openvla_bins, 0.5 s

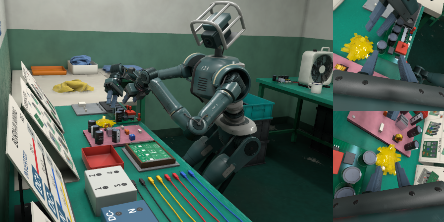R -274 -33 1586, -8 87 -48, -39 -47 -79, 30. L -175 -52 1535, -48 48 73, 79 -13 60, 46. Base. Camera 528, 5 -96 -28

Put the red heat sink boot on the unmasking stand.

144 121 136 116 198 111 70 128 128 128 128 128 128 107 128 128 128
